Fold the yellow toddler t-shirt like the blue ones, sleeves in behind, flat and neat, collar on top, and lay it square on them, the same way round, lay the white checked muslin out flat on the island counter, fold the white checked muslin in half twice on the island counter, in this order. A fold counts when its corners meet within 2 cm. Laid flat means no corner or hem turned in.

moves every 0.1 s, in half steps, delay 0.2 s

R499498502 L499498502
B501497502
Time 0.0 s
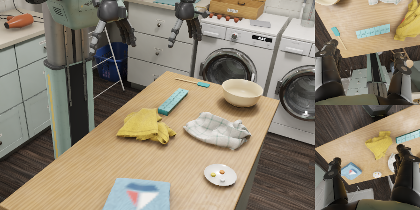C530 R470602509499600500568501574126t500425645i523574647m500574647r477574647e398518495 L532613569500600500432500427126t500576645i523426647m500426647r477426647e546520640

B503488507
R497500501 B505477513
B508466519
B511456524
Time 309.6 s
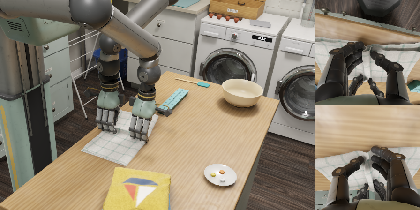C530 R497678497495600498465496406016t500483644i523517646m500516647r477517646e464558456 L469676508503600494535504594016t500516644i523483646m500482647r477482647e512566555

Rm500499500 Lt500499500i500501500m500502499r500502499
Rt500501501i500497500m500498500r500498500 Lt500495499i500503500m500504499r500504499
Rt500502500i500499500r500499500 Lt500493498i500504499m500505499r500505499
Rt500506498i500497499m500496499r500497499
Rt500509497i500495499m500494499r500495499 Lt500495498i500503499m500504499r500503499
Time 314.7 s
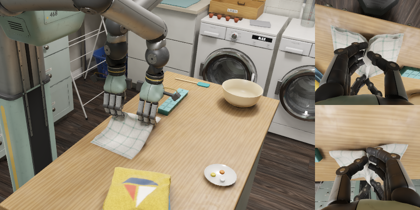C530 R503663500494600498465496406000t500493643i523506645m500511647r477506645e464549458 L475662511503600494535504594002t500507643i523492645m500487646r477492645e515554562

R508484509 L508482509
R508482509501500499500 L508484509
R508482509 L508484509501500499500
R510482508 L508482509
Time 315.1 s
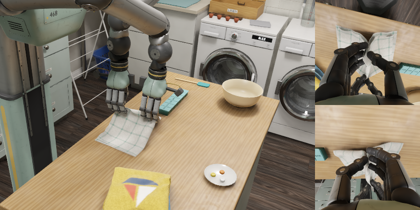C530 R506660502494600498465497406000t500493643i523506645m500511647r477506645e464547460 L477658512503600494535504594002t500507643i523492645m500487646r477492645e516552565

R508482509 L510482508
R508484509 L510484508503500500500
R508484509 L508484509
R507482507501500499500 L508482509
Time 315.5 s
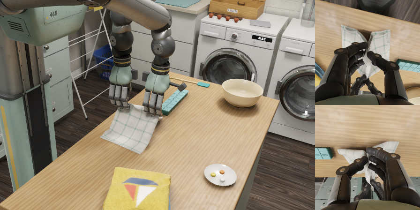C530 R508656504495600499465497406000t500493643i523506645m500511647r477506645e465545462 L479655514503600496535503594002t500507643i523492645m500487646r477492645e517549568

R507482507 L508482509
R508482509 L508484509
R508482509 L510484508
R510482508 L510482508501500499500
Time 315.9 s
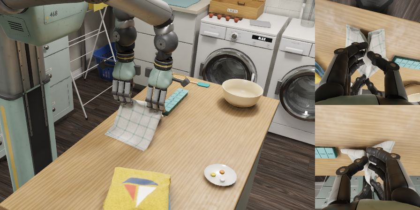C530 R510653505495600499465498406000t500493643i523506645m500511647r477506645e465544463 L482651516503600496535503594002t500507643i523492645m500487646r477492645e518546571

R510484508 L508482509
R507482507503500500500 L507484507
R507482507 L507484507
R510482508 L510482508
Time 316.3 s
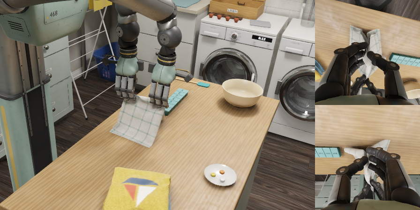C530 R513649507495600500465498406000t500493643i523506645m500511647r477506645e465542465 L484648518503600497535502594002t500507643i523492645m500487646r477492645e518544574

R508482509 L510482508501500499500
R508482509 L508484509
R507482507501500499500 L507484507e499482514
R507484507 L507482507e498484513
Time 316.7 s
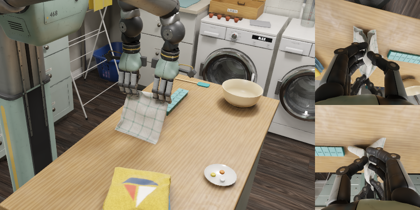C530 R515645509495600500465499406000t500493643i523506645m500511647r477506645e465540467 L487644519504600497535501594002t500507643i523492645m500487646r477492645e519541577

R507484507 L507482507503500500500
R508482509 L510482508
R510482508 L510482508
R508482509 L508484509
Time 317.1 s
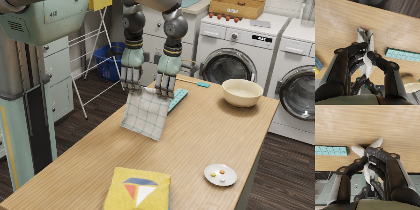C530 R518642510496600501465500406000t500493643i523506645m500511647r477506645e465539469 L489641521504600498535500594002t500507643i523492645m500487646r477492645e518538580

R508482509501500499500 L508484509
R507484507 L507484507
R501490504 L503488503
hold
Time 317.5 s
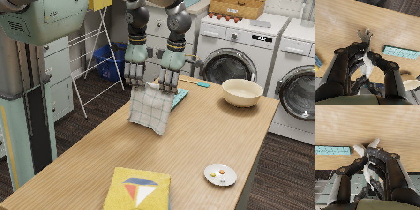C530 R520639512496600502465500406000t500493643i523506645m500511647r477506645e466538471 L491638523504600498535500594002t500507643i523493645m500487646r477492645e518536584

hold
hold
hold
hold
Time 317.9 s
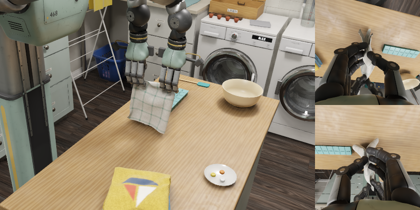C530 R520638512496600502465500406000t500493643i523506645m500511647r477506645e466537472 L492637523504600498535500594002t500507643i523493645m500487646r477492645e518536584

R496498498 L496500498
R494498497
hold
hold
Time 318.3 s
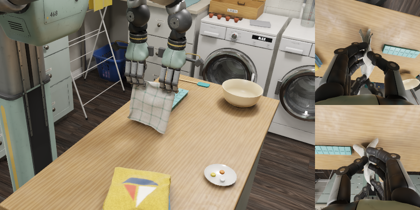C530 R520638512496600502465500406000t500493643i523506645m500511647r477506645e465537471 L492637523504600498535500594002t500507643i523493645m500487646r477492645e518536584

R497498500
hold
hold
hold
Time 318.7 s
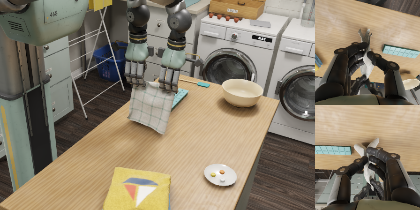C530 R520638512496600502465500406000t500493643i523506645m500511647r477506645e465537471 L492637522504600498535500594002t500507643i523493645m500487646r477492645e518536584

hold
hold
hold
hold
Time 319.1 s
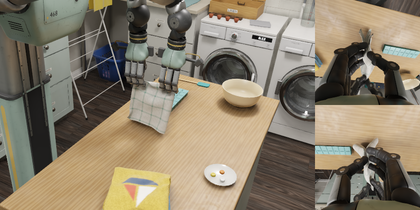C530 R520638512496600502465500406000t500493643i523506645m500511647r477506645e465537471 L492637522504600498535500594002t500507643i523493645m500487646r477492645e518536584

hold
L497498500501500499500
R496498498504500499500 L496498498506500497500e492488480
R497498497510500496500 L496498496510500496500e485480465
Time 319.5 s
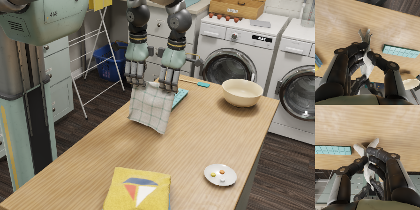C530 R520638512496600502465500406000t500493643i523506645m500511647r477506645e465537471 L492637523504600499535500594002t500507643i523493645m500487646r477492645e518536583

R497500494512500495500 L496500496512498495500e482478462
R496500493512500495500 L496500496512498495500
R496500496513500496500 L496500496512500495500e485490463
R497500500513500496500 L497500497510500496500
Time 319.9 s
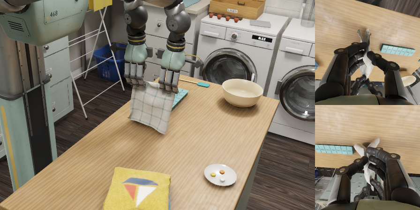C530 R520638511499600509465508407000t500493643i523506645m500511647r477506645e463538464 L491637522507600507534491594002t500507643i523493645m500487646r477492645e514532576

R496500498512500495500 L499500499510500496500e480488464
R497500497512500495500 L497500500513500496500
R497500497512500495500 L496500498513500496500e475486461
R497500497510500496500 L496500496512500495500
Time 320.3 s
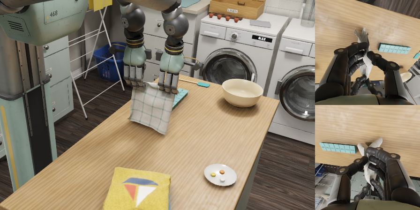C530 R520639511502598519465518408000t500493643i523506645m500511647r477506645e461540457 L491638522510598515534482592002t500508643i523493645m500487646r477492645e510529568

R497500497511500498500e488508475 L499500496512500495500e478492464
R497500497512500495500 L499500499510500496500
L497500500506500497500
R499498501503500500500
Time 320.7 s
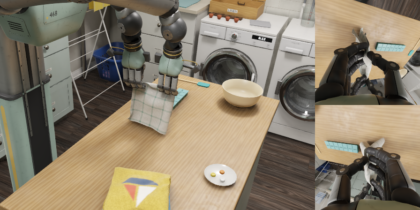C530 R520639510505596527466527410000t500493643i523506645m500511647r477506645e458542450 L491638521513596524533473591002t500508643i523493645m500487646r477492645e505527560

hold
hold
hold
hold
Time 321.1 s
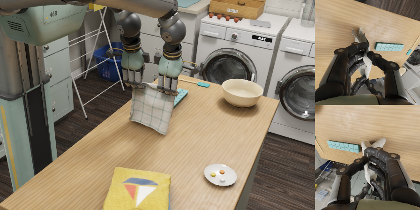C530 R520639510505596528466528410000t500493643i523506645m500511647r477506645e458543450 L491638521514596525533472590003t500508643i523493645m500487646r477492645e505527559

hold
R497500503
L499498501
hold
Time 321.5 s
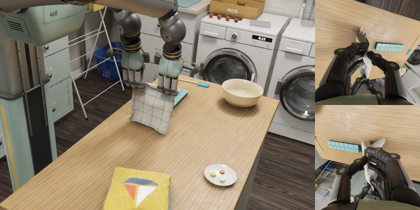C530 R520639510505596528466528410000t500493643i523506645m500511647r477506645e458543450 L491638521514596524533472590002t500508643i523493645m500487646r477492645e505527559

hold
hold
hold
hold
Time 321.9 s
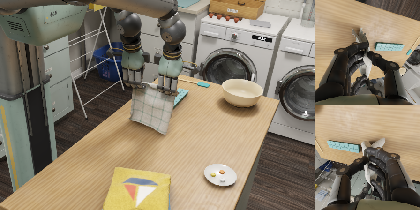C530 R520639511505596528466528410000t500493643i523506645m500511647r477506645e458543450 L491638521514596524533472590002t500508643i523493645m500487646r477492645e505527559

hold
hold
hold
hold
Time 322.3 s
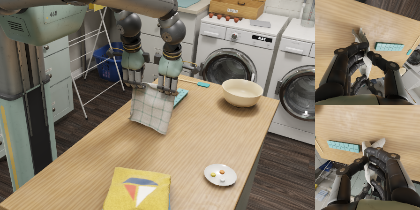C530 R520639510505596528466528410000t500493643i523506645m500511647r477506645e458543450 L491638521514596524533472590002t500508643i523493645m500487646r477492645e505527559

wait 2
R497504500 L497504500
R497512500 L497512500
R497514497 L499514499
R496512496 L497512497
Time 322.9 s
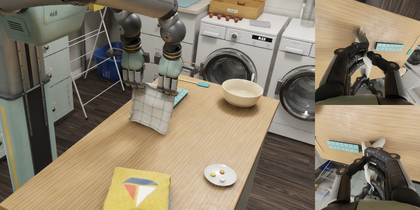C530 R520640510505596528466528410000t500493643i523506645m500511647r477506645e458544450 L491639520514596524533472590002t500508643i523493645m500487646r477492645e505528559

R497510494 L496508496
R495508494 L495506494
R493504493 L493504493
R493502490 L495504491
